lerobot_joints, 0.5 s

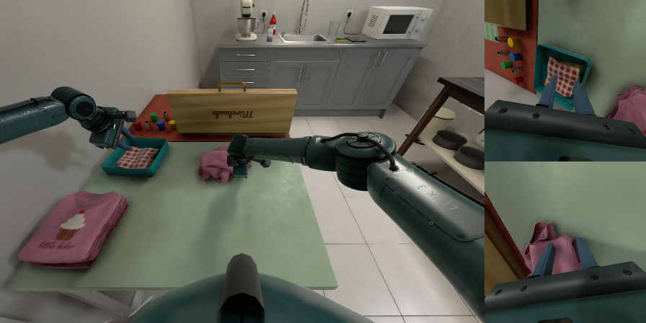R joints 79 0 -109 54 -116 55 -21, 624 5 829, 46 0 -89, -89 0 -46, 40. L joints 89 58 -96 81 80 -58 -67, 611 377 969, 47 -2 -88, -88 6 -47, 30. Torso joints 416. Base. Head 0 43. Camera 112 0 1349, 73 0 -68, 0 -100 0
{"right_j1.pos": 79.0, "right_j2.pos": 0.4, "right_j3.pos": -109.1, "right_j4.pos": 54.3, "right_j5.pos": -115.8, "right_j6.pos": 55.1, "right_j7.pos": -20.8, "right_grip.pos": 36, "left_j1.pos": 89.4, "left_j2.pos": 57.8, "left_j3.pos": -95.9, "left_j4.pos": 80.9, "left_j5.pos": 79.7, "left_j6.pos": -57.7, "left_j7.pos": -66.9, "left_grip.pos": 27, "t1.pos": 415.6, "forward.pos": 0.0, "left.pos": 0.0, "turn_left.pos": 0.0, "pan.pos": -0.1, "tilt.pos": 43.1}

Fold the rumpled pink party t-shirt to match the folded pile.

{"right_j1.pos": 79.0, "right_j2.pos": 0.4, "right_j3.pos": -109.1, "right_j4.pos": 54.3, "right_j5.pos": -115.8, "right_j6.pos": 55.1, "right_j7.pos": -20.8, "right_grip.pos": 24, "left_j1.pos": 89.4, "left_j2.pos": 57.8, "left_j3.pos": -95.9, "left_j4.pos": 80.9, "left_j5.pos": 79.7, "left_j6.pos": -57.7, "left_j7.pos": -66.9, "left_grip.pos": 27, "t1.pos": 415.6, "forward.pos": 0.0, "left.pos": 0.0, "turn_left.pos": 0.0, "pan.pos": -0.1, "tilt.pos": 43.1}
